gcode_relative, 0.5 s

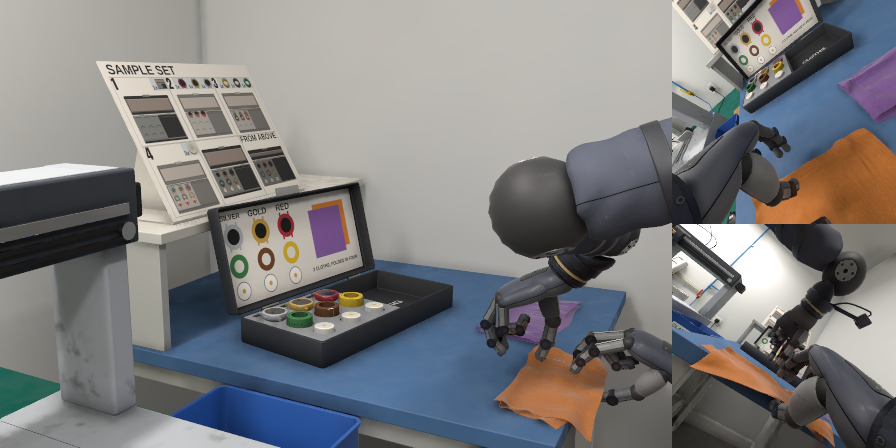R 426 49 16, 78 24 -58, 55 17 82, 34, tips 15 23 124, 24 72 125, 6 73 125, -10 40 66, -21 39 60. L 516 84 50, 3 0 -100, -96 -28 -3, 39, tips 15 -19 124, 24 -74 125, 6 -73 126, -10 -40 66, -22 -39 59. Base. Camera 27 961 432, 69 -70 -20, -71 -70 0

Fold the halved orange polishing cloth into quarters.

T1 G91 G1 X-2.4 Y-0.3 Z0.4 A0.0 B0.0 C0.0 S22.4
T1 M100 (thumb) 0.2 4.8 0.0
T1 M100 (index) 0.0 -4.8 0.0
T1 M100 (middle) 0.0 -7.3 0.1
T2 G91 G1 X0.8 Y-5.6 Z-2.6 A0.3 B0.3 C0.3 S38.9
